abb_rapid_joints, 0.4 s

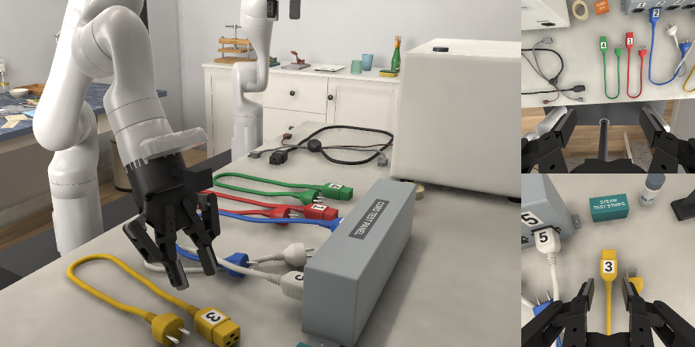R joints 23 24 63 123 -68 33 -105, 505 -503 84, 49 -11 -87, -23 -97 0, 41. L joints 49 28 2 37 -1 116 132, 375 -29 376, 0 0 -100, 0 -100 0, 85. Camera 868 -933 414, -48 80 -34, 86 52 1
T_ROB_R: MoveAbsJ [22.6,23.6,63.2,123.1,-67.7,33.5,-105.0], vmax, fine, tool0;
T_ROB_R: g_MoveTo 40.9;
T_ROB_L: MoveAbsJ [49.3,27.5,1.9,36.7,-1.0,115.8,131.9], vmax, fine, tool0;
T_ROB_L: g_MoveTo 85.4;

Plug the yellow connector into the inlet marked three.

T_ROB_R: MoveAbsJ [21.8,24.2,62.5,123.2,-68.9,33.3,-103.9], vmax, fine, tool0;
